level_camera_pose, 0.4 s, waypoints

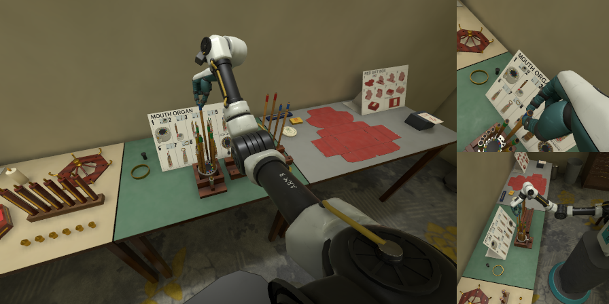R -109 357 633, -19 97 -18, -69 0 72, 1, tips 15 34 124, 16 55 126, 7 45 63, -10 42 56, -22 42 51. Base. Head -32 44. Camera 762, 0 70 72, 100 0 0
R473589408481597482431500572001t500500500i500500500m500500500r500500500l500500500 B500500500 E500500

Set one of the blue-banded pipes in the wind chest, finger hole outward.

R474590408481597482431500572000t501509498i502492497l501499500
